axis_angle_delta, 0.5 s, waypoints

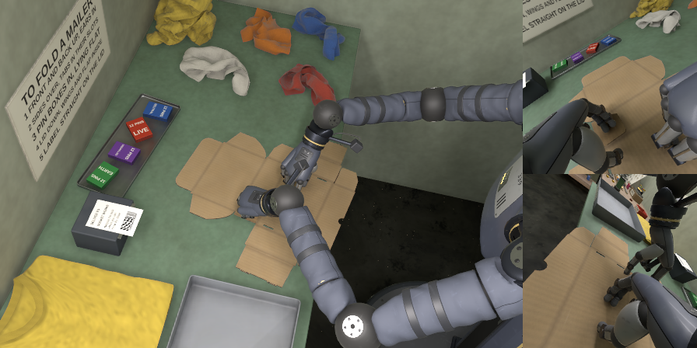R 548 -32 17, 1 -1 -100, 23 97 -1, 33, tips 15 23 124, 24 70 124, 6 70 125, -10 41 61, -21 40 55. L 615 72 25, -12 -26 -96, -99 14 8, 35, tips 15 -21 124, 24 -72 126, 6 -70 124, -10 -40 67, -21 -39 59. Base. Camera 397 848 1246, 17 -58 -80, -92 -38 7

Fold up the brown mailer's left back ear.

right position: -0.1 -0.5 -1.5; rotation: -0.90 0.43 -0.06 1.4; gripper: 3.4; thumb: 0.0 0.0 0.1; index: 0.0 0.1 0.1; middle: 0.0 0.1 0.0; ring: 0.0 0.0 0.2; little: 0.0 -0.1 0.2
left position: 0.1 2.6 2.3; rotation: -0.11 0.96 -0.24 0.5; gripper: 3.7; thumb: 0.0 0.0 0.0; index: 0.0 0.0 0.0; middle: 0.0 -0.2 0.1; ring: 0.0 0.0 0.0; little: 0.0 0.0 0.0
base: 0.0 0.0 0.0
